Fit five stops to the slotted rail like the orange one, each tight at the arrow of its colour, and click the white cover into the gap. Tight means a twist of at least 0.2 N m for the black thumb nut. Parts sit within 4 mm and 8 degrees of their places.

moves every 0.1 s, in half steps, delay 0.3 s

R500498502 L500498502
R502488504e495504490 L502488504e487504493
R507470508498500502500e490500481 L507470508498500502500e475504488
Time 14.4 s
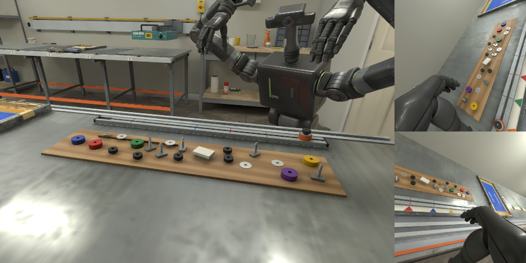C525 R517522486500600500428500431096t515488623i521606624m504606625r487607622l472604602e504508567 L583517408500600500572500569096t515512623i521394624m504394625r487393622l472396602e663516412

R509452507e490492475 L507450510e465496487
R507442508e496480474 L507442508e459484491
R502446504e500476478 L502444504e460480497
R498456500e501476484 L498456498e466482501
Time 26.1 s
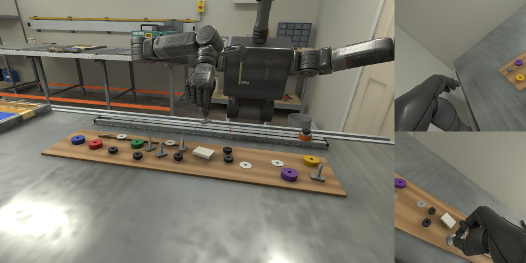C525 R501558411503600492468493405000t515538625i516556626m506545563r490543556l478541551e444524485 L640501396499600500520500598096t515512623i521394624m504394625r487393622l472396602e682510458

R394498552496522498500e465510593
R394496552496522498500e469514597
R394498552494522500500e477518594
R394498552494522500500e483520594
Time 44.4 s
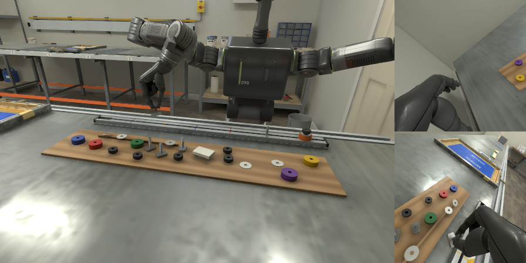C525 R462558425509598485401511513000t515537624i516555626m507545563r490542556l478542551e442508497 L640501396499600500520500598096t515512623i521394624m504394625r487393622l472396602e682510458

R429498542498540500500
R429498542498538500500
R429498542498538500500
R429498542496540500500e488508533
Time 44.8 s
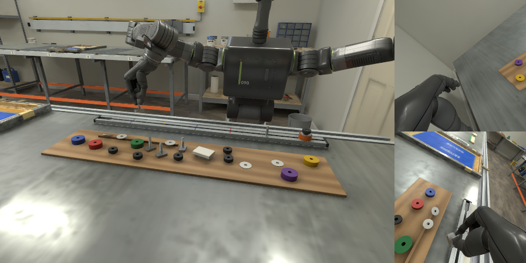C525 R447558433505598481409513540000t515537624i516555626m507545563r490542556l478542551e438511505 L640501396500600500520500598096t515512623i521394624m504394625r487393622l472396602e682510458

R431498541496540500500
R431498541496540500500
R429498542498540502500
R429502540498538502500e496502520
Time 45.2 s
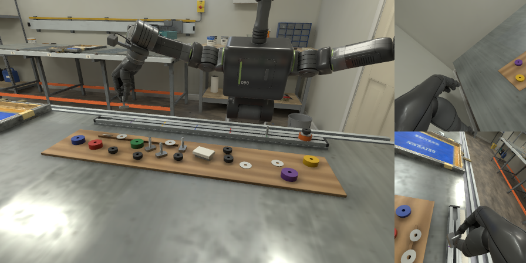C525 R433558441500597478424514563000t515537624i516555626m507545563r490542556l478542551e435514512 L640501396500600500520500598096t515512623i521394624m504394625r487393622l472396602e682510458

R433508539498538502500t503510497r500501499e496504520
R446524532496530500500e495508516
R469546520498518500500
R487556509500508502500
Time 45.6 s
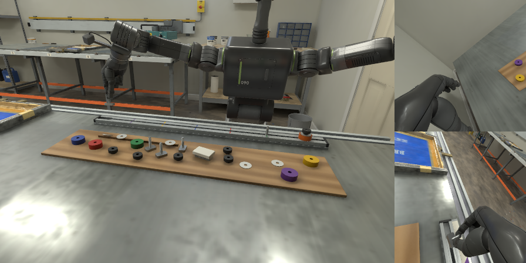C525 R418559449493597477444515581000t515537624i516555626m507545563r490542556l478542551e434516517 L640501396500600500520500598096t515512623i521394624m504394625r487393622l472396602e682510458

R498550504
R502532502
R502512502
hold
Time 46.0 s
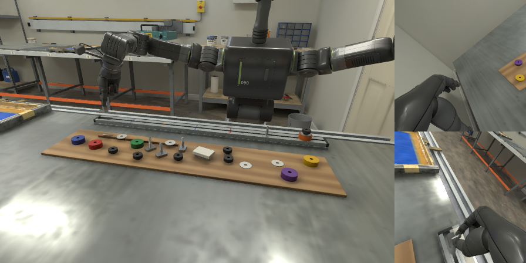C525 R413570452491597478451515586000t516537624i516555626m507545563r490543556l478542551e433519518 L640501396500600500520500598096t515512623i521394624m504394625r487393622l472396602e682510458

hold
hold
hold
hold
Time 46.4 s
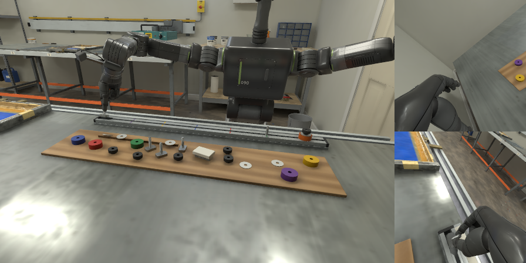C525 R413572452490597477451515586000t516537624i516555626m507545563r490543556l478542551e433520518 L640501396500600500520500598096t515512623i521394624m504394625r487393622l472396602e682510458

R504496500
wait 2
Rt501510497
R500496502
hold
R500498502500496498500
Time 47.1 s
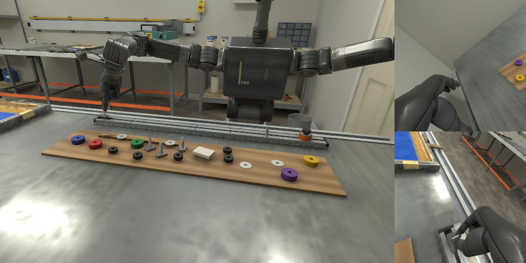C525 R414571451490597477451515586000t516537624i516555626m507545563r490543556l478542551e433520518 L640501396500600500520500598096t515512623i521394624m504394625r487393622l472396602e682510458

R498502500500488496500
R496504500498486496500
R498506500
R500506504
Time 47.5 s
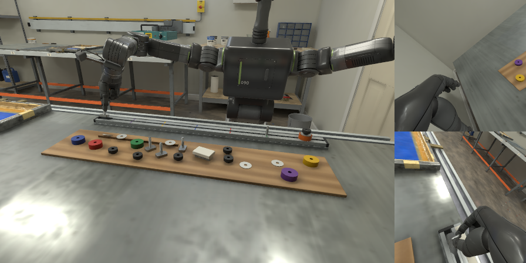C525 R414572451493597477448516584000t516537624i516555626m507545563r490543556l478542551e432520519 L640501396500600500520500598096t515512623i521394624m504394625r487393622l472396602e682510458

R503502508
R503500508508500499500
R502498498520500500500
R503500488530500500500
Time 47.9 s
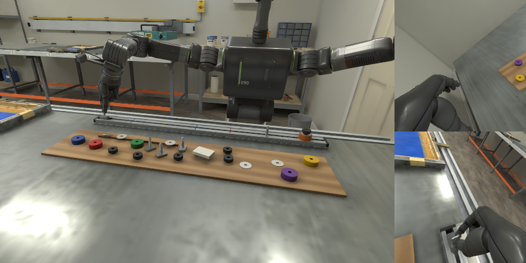C525 R413573452494597476445517582000t516537624i516555626m507545563r490543556l478542551e432521520 L640501396500600500520500598096t515512623i521394624m504394625r487393622l472396602e682510458

R503500486534502499500
R501502488526502500500
R500506494
R500508500
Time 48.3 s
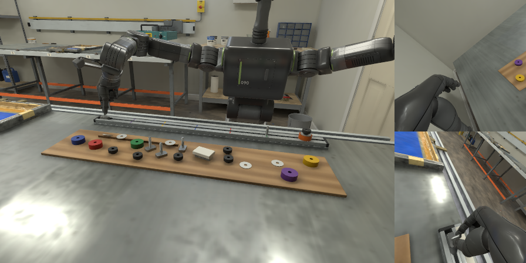C525 R414574451495600494445502584000t516537624i516555626m507545563r490543556l478542551e435518510 L640501396500600500520500598096t515512623i521394624m504394625r487393622l472396602e682510458

R500508502500500500500
R500506502
hold
hold
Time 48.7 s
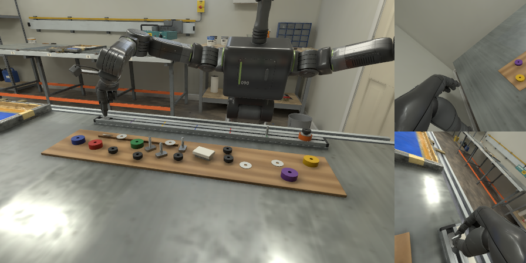C525 R414576450494600500446497584000t516537624i516555626m507545563r490543556l478542551e436518506 L640501396500600500520500598096t515512623i521394624m504394625r487393622l472396602e682510458

hold
R514498499
R526498496
R534498495
R538498495
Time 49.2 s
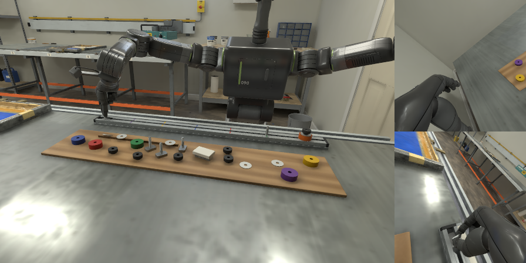C525 R414576450494600500446497584000t516537624i516555626m507545563r490543556l478542551e436518506 L640501396500600500520500598096t515512623i521394624m504394625r487393622l472396602e682510458

R551498490
R565498487
R581496486e516484471
R593498483500500498500e519480464
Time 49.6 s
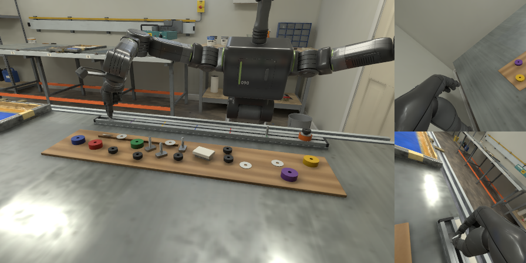C525 R421576448494600500446497584000t516537624i516555626m507545563r490543556l478542551e437517504 L640501396500600500520500598096t515512623i521394624m504394625r487393622l472396602e682510458

R597498483e523482458
R597498483e525484456
R597498483500500496500
R597498483e533480453
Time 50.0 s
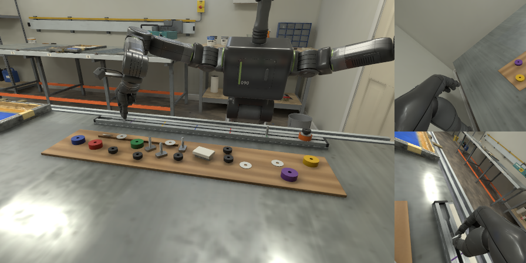C525 R438576445494600500446497584000t516537624i516555626m507545563r490543556l478542551e440514497 L640501396500600500520500598096t515512623i521394624m504394625r487393622l472396602e682510458

R595498483e540474449
R595496483e544476446
R595498483500500498500e544486446
R595498483e544492448
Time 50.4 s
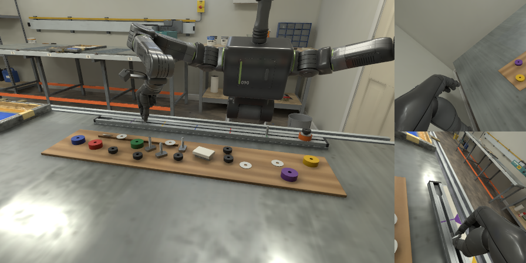C525 R457576441496600499446498584000t516537624i516555626m507545563r490543556l478542551e447510488 L640501396500600500520500598096t515512623i521394624m504394625r487393622l472396602e682510458

R597498483t500510497e546496448
R597498483500500496500e558482449
R595496483e568472451
R595498483e567482453
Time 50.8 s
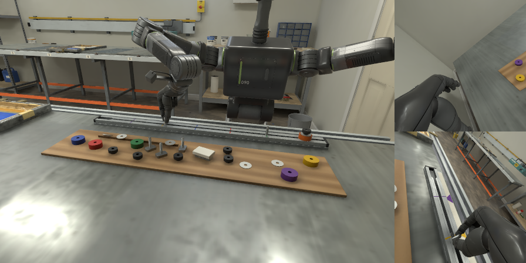C525 R477576437496600499446498584000t516537624i516555626m507545563r490543556l478542551e456508477 L640502396500600500520500598096t515512623i521394624m504394625r487393622l472396602e682510458

R595498483e567494453
R595498483
R595498483
R593498483498500496500
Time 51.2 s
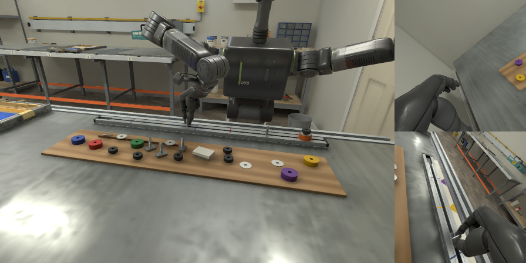C525 R497576433497600500446499584000t515537624i516555626m507545563r490543556l478542551e470504467 L640501396499600500520500598096t515512623i521394624m504394625r487393622l472396602e682510458

R591498483
R583498486
R565498489
R544496493
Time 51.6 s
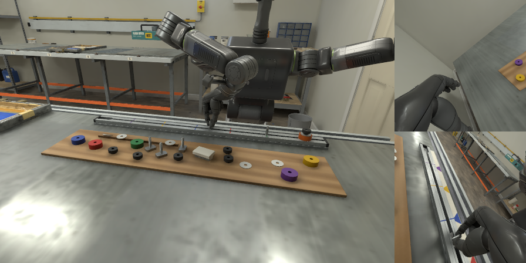C525 R517576429498600499446500584000t515537624i516555626m507545563r490543556l478542551e483505459 L640502396500600500520500598096t515512623i521394624m504394625r487393622l472396602e682510458

R522498498
R506498502
hold
hold
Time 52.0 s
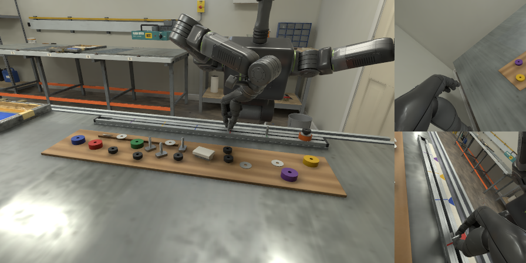C525 R529576427498600499446500584000t515537624i516554626m507545563r490543556l478542551e491507456 L640502396499600500520500598096t515512623i521394624m504394625r487393622l472396602e682510458

hold
hold
Rt502510497
R496498502
hold
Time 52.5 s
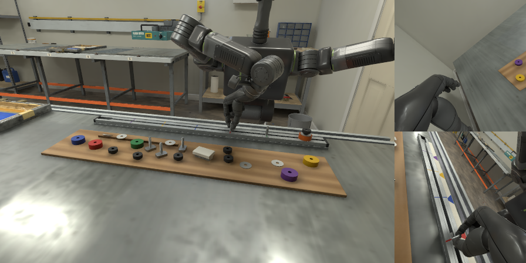C525 R530576427499600499446500584000t515537624i516554626m507545563r490543556l478542551e492507456 L640501396500600500520500598096t515512623i521394624m504394625r487393622l472396602e682510458

R496498502
hold
hold
hold
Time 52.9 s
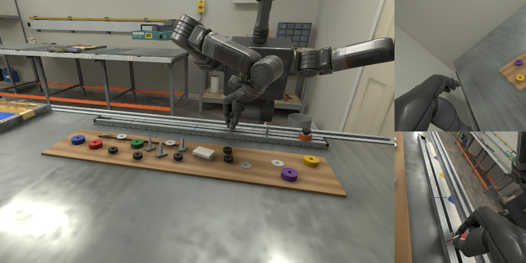C525 R529576427499600499446500584000t515537624i516554626m507545563r490543556l478542551e491507456 L640501396499600500520500598096t515512623i521394624m504394625r487393622l472396602e682510458

Rt501505499i501495499
R498496504t500499500i500499500
R498494504i500501500
R498494502t500498500i500501500
R498492502t500499500i500502500
R498488502t500498500i499503500
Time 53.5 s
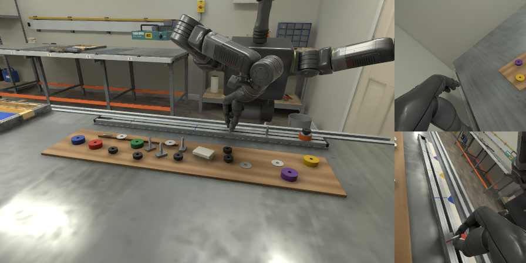C525 R529576427499600499446500584000t515536625i516555626m507545563r490543556l478542551e491506456 L640501396499600500520500598096t515512623i521394624m504394625r487393622l472396602e682510458

R500472502t500493499i499509499m500499504r500499504l500498503e506482504
R496454500t500490499i499512499r500499503
R481444489500496500500t500492500m500499508r500498507l501498506
R462448477502492500500m500500505r500499504l500500504
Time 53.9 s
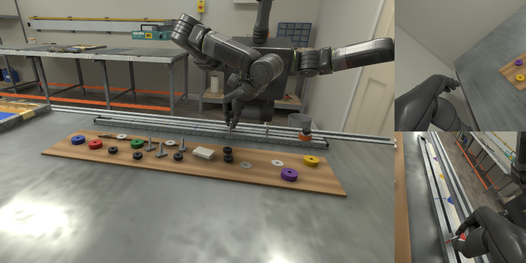C525 R529574427499600499446500584002t515533625i516558626m507545563r490543556l478542551e491505457 L640502396499600500520500598096t515512623i521394624m504394625r487393622l472396602e682510458

R439466459500488500500m499501504l501500502
R421486444500484498500m499500502r500500502l500500502e488502503
R413498436500482500500m500500502e498502500
R411498437500482500500m500500502r500500502e502506496
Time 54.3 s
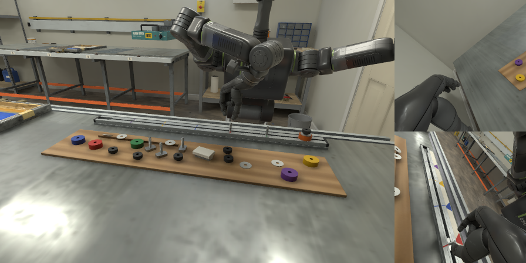C525 R524564423499600499442500582016t515525625i515569625m507544571r490541562l478540556e490501459 L640501396499600500520500598096t515512623i521394624m504394625r487393622l472396602e682510458

R411498437500482500500m500500502r500500502l500500501e501514492
R411498439500482500500e503516490
R417504444498484500500l501500501e507524485
R430512451498486502500r500500501
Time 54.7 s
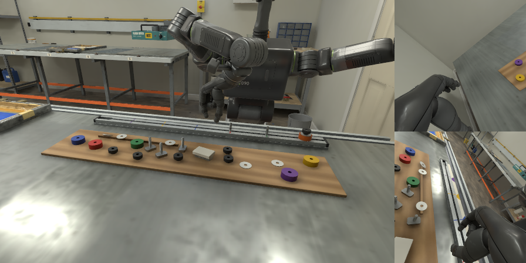C525 R507563410500600500433500574017t515524625i515569625m506544573r490541564l478540558e488503458 L640502396499600500520500598096t515512623i521394624m504394625r487393622l472396602e681510458

R455520467498490502500
R477524484l500499501
R492518497
hold
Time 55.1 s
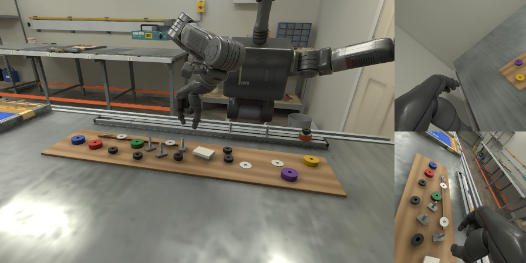C525 R492565399500600500426500567017t515524625i515569625m506543574r490541566l479540559e489508456 L640502396499600500520500598096t515512623i521394624m504394625r487393622l472396602e681511458

R498500504500498500500
hold
hold
R500516502t501506500i500496500
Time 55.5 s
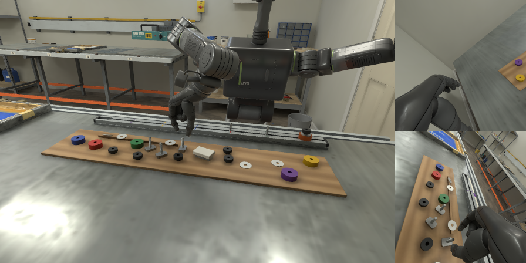C525 R490568398500600500425500566017t515524625i515569625m506543574r490541566l479539560e489509456 L640501396499600500520500598096t515512623i521394624m504394625r487393622l472396602e682510458

R500534502
R500540502t500506500i500496500
R498532502t500505500i500496500
R498518502t500505500i500496500
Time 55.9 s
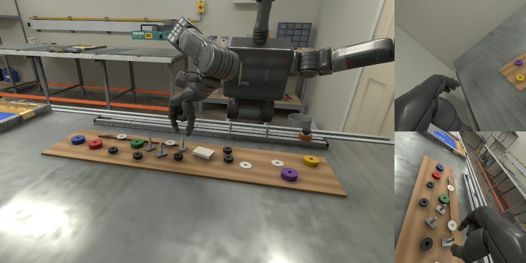C525 R490570398500600500424500566013t515527625i515568625m506543574r490541566l479539560e488510455 L640501396499600500520500598096t515512623i521394624m504394625r487393622l472396602e682511458

Rt500505500i500496500
Rt500505500i500495500
Rt499505500i500495500
Rt500505500i501495500
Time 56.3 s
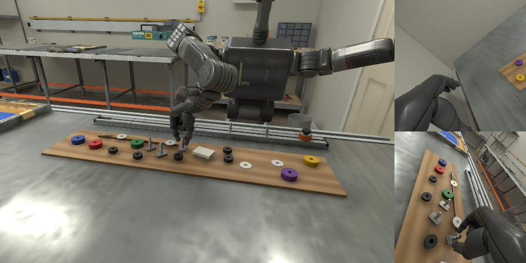C525 R490576398500600500425500566004t515534625i515563625m506544574r490541566l479539560e488513455 L640501396499600500520500598096t515512623i521394624m504394625r487393622l472396602e681510458

Rt500506500i501495500
Rt500503499i500498499
Rt501506497i501494498m500500499r500500498l500501498
Rt501508496i501492497m500500497r500500497l501500497
